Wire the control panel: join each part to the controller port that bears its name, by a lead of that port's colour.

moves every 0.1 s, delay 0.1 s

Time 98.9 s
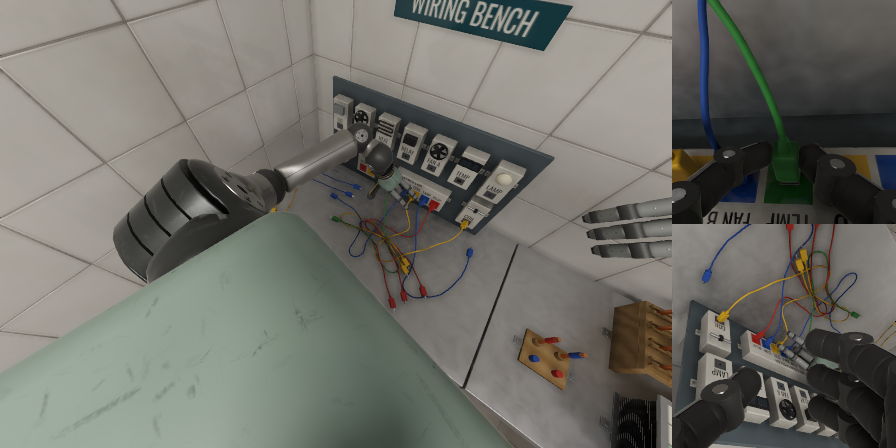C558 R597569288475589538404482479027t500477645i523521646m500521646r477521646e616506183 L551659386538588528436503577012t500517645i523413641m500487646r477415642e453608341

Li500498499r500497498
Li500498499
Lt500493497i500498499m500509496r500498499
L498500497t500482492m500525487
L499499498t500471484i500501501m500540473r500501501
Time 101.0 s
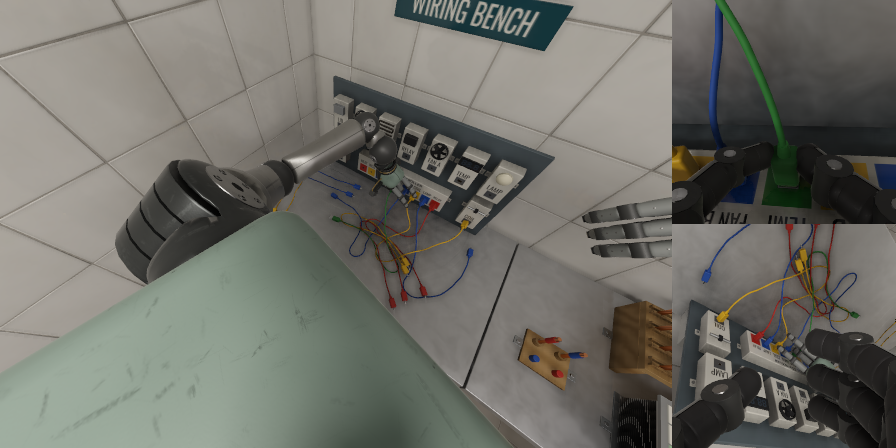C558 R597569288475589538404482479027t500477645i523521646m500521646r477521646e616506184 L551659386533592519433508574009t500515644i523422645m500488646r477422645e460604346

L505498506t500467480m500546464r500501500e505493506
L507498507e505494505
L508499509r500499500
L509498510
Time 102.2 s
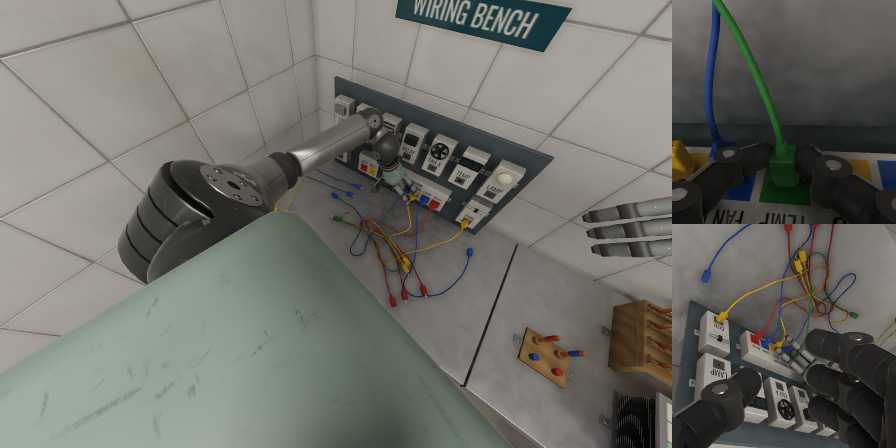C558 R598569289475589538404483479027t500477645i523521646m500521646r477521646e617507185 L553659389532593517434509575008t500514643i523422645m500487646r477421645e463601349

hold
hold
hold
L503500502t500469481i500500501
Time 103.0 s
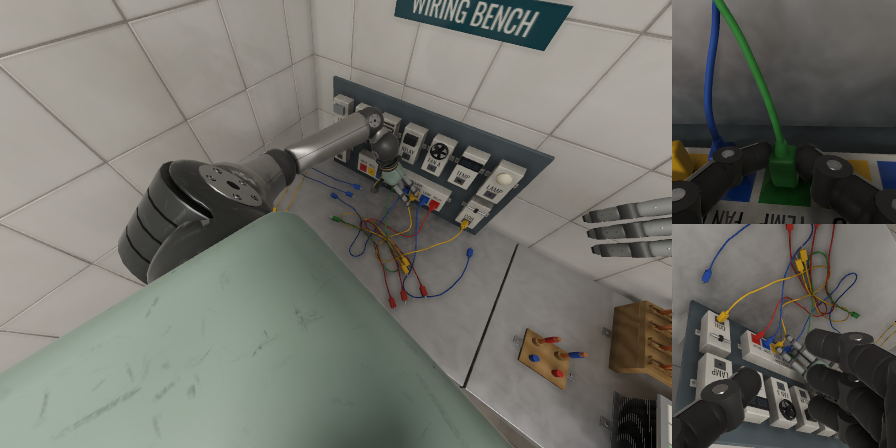C558 R597569288475589538404482479027t500477645i523521646m500521646r477521646e616506184 L552659388532593517434509574010t500515643i523414641m500487646r477416642e461599349

L499496499t500506502i500487490m500494501r500487491e499494504
L497492497t500508502m500491501r500493494e496489507
L494486494t500504501m500491501r500494495e493485509
L487480487500501500500m500496500e485481510
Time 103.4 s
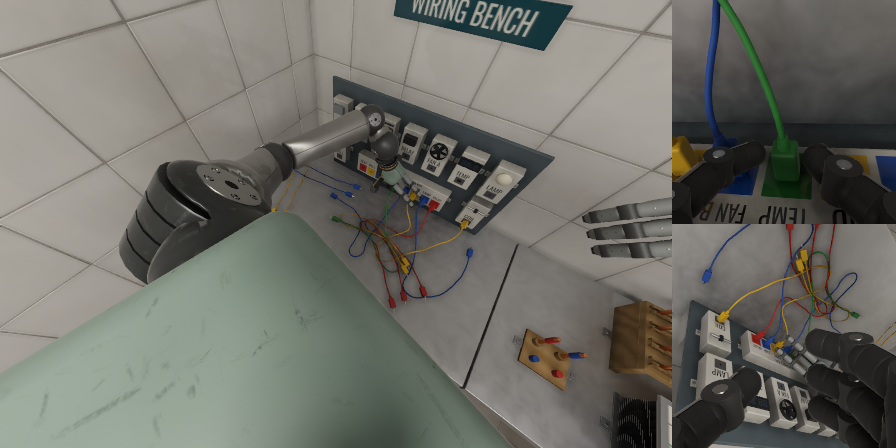C558 R597569288475589538404482479027t500477645i523521646m500521646r477521646e616506183 L551657387532593517434509575024t500522645i523398629m500480646r477400632e459596350

L482474480500504500500m500499500r500497497e479475511
L485462480500514502500m500502500e486466514
L492452482499524504500e499458517
L500454482498529505500r500497497e508458516
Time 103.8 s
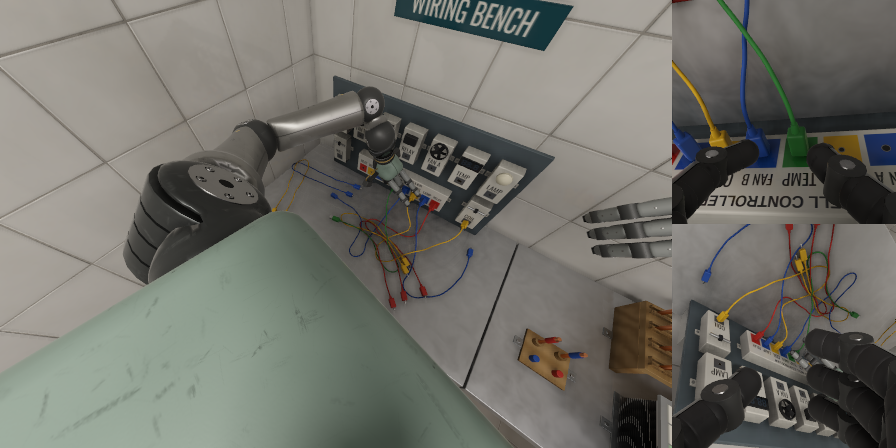C558 R597569288475589538404482479027t500477645i523521646m500521646r477521646e616506183 L545643379532594513445507583028t500523645i523397629m500478647r477400631e451585355

L505464479498531504500e512458514
L509481467499532503500e510469509
L510497455499532501500e513479506
L511507448498531500500e514486504
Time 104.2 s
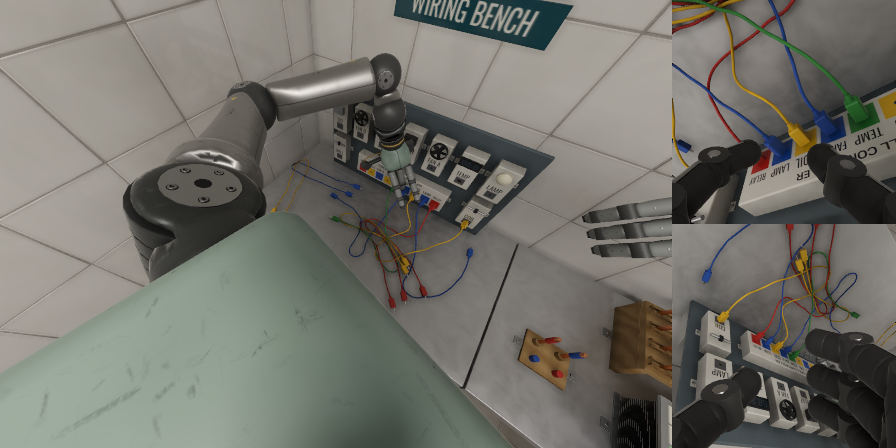C558 R597569288475589538404482479027t500477645i523521646m500521646r477521646e616506183 L547632367529596497488507599027t500523645i523397629m500478647r477399631e454568361

L512509447498531498500r500497497e515489503
L512510447497531497500e518488503
L511511450497531497500e520492502
L510519457498531495500e519504500
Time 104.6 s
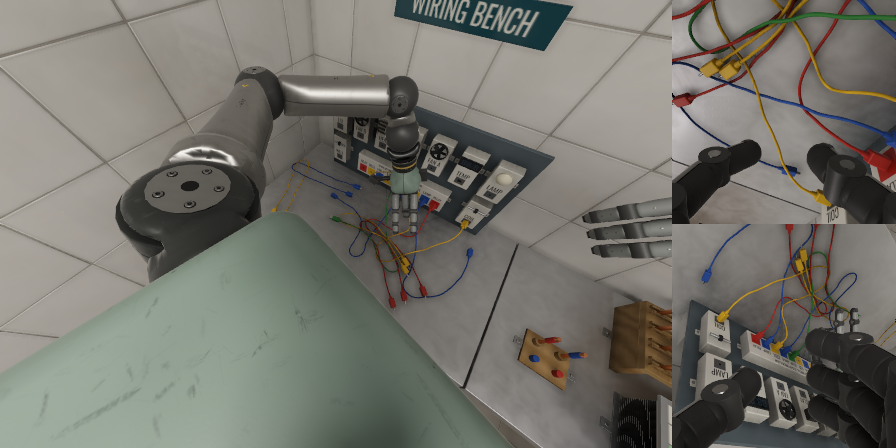C558 R597569288475589538404482479027t500477645i523521646m500521646r477521646e616506183 L552636345526594480534510593027t500523645i523397629m500478647r477399631e459562363

L507528466498531493500
L504538475497531492500
L503542484496529492500
L502542490496525492500
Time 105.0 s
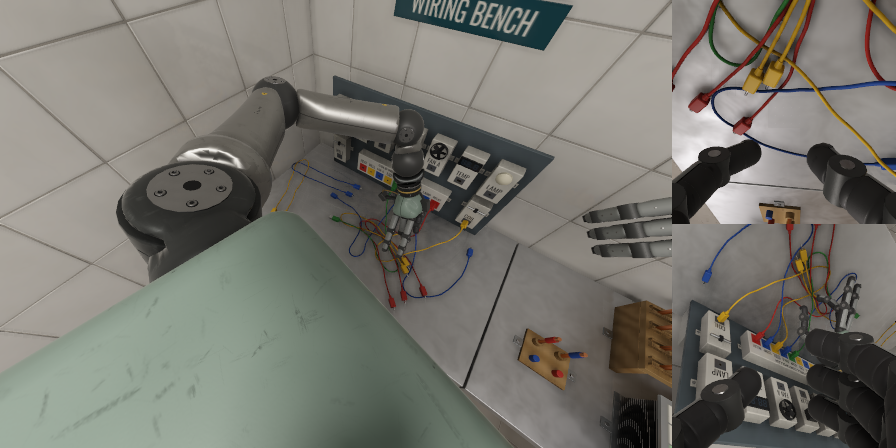C558 R597569288475589538404482479027t500477645i523521646m500521646r477521646e616506183 L555650331522591464574508567027t500523645i523397629m500478647r477399631e466566362

L502538493497522493500
L501528495498516495500
L500518496498511497500
L499509498499506498500
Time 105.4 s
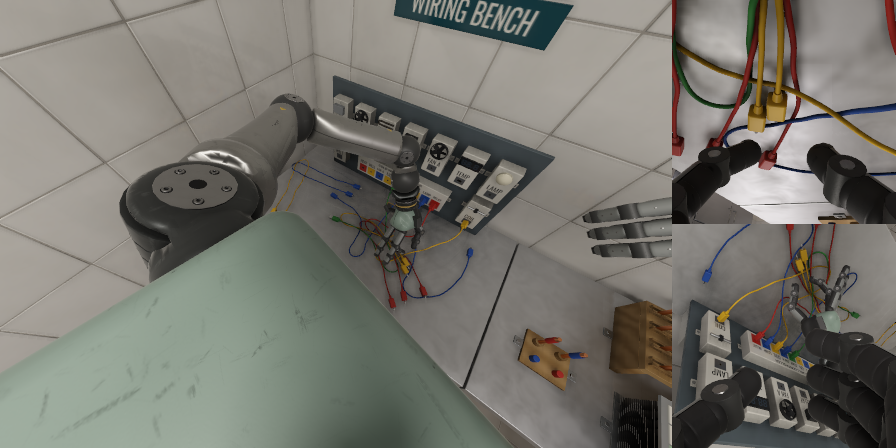C558 R597569288475589538404482479027t500477645i523521646m500521646r477521646e615506183 L556666328517586453591504541027t500523645i523397629m500478647r477399631e474574360

hold
hold
L499499499
L500500498
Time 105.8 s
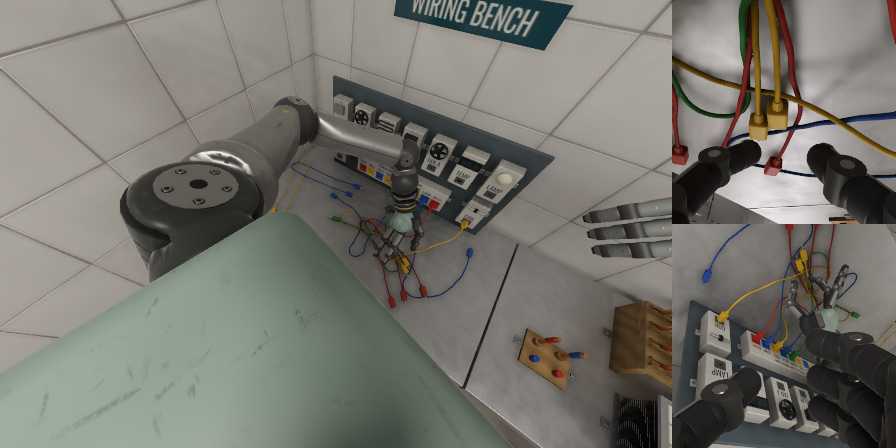C558 R597569288475589538404482479027t500477645i523521646m500521646r477521646e616506183 L556666328517586452592503539027t500523645i523397629m500478647r477399631e475575360

L499502492502500501500
L498504484505501502500
L496507475507501503500
L496509470509501504500
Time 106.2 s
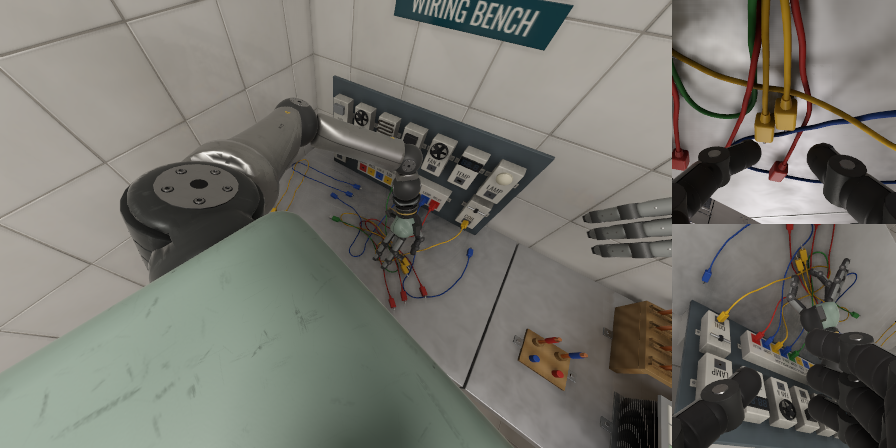C558 R597569288475589538404482479027t500477645i523521646m500521646r477521646e616506183 L555668323515589457592503539027t500523645i523397629m500478647r477399631e475575359

L496510473508501503500
L497510481506501502500
L498510489
L499509497
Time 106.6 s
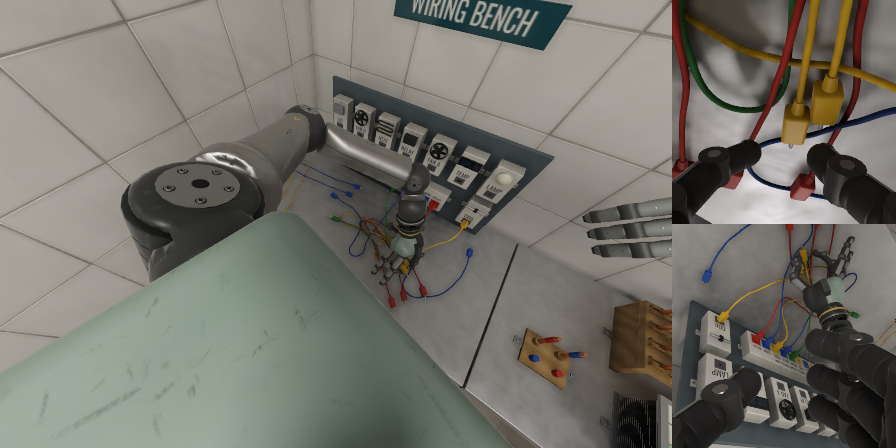C558 R597569288475589538404482479027t500477645i523521646m500521646r477521646e616506184 L554673314511593466593503537027t500523645i523397629m500478647r477399631e480579358

L499505500
hold
L495499498
L491499497
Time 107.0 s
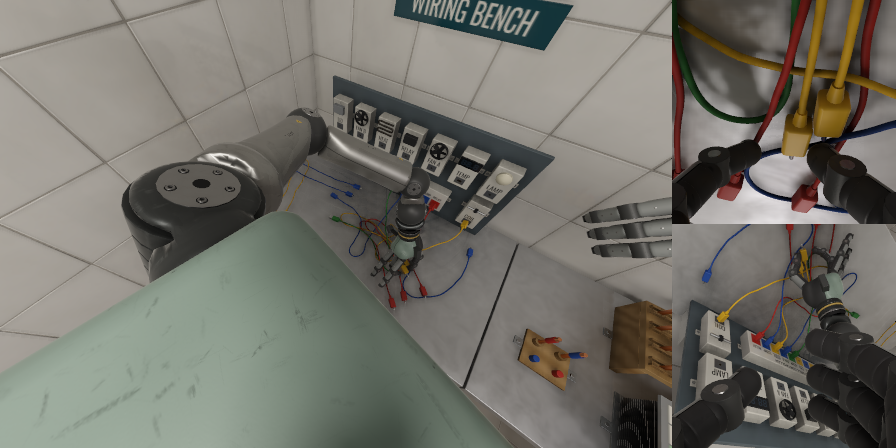C558 R597569288475589538404482479027t500477645i523521646m500521646r477521646e616506183 L554675314511593466593503537027t500523645i523397629m500478647r477399631e480579357

L490499496
L489499496
L489499497
L488500497t500500499
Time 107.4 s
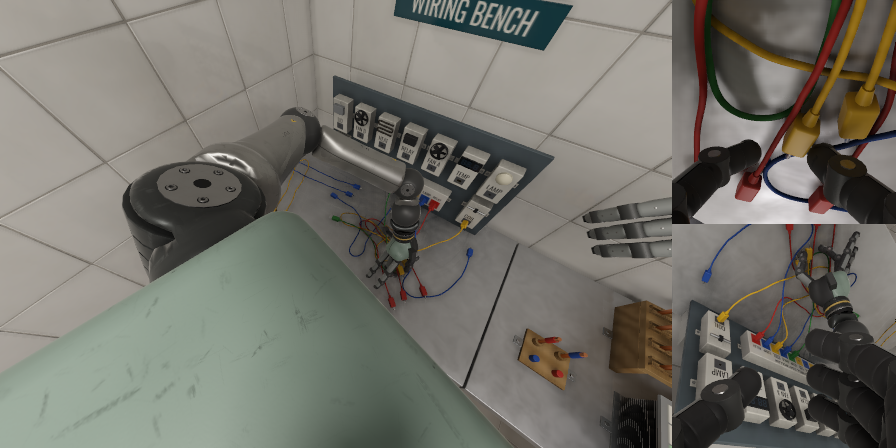C558 R597569288475589538404482479027t500477645i523521646m500521646r477521646e616506183 L549675312511593466593503537027t500524645i523397629m500478647r477399631e476579358

L489500497
L490499497t500499499
L495493498
L500487501
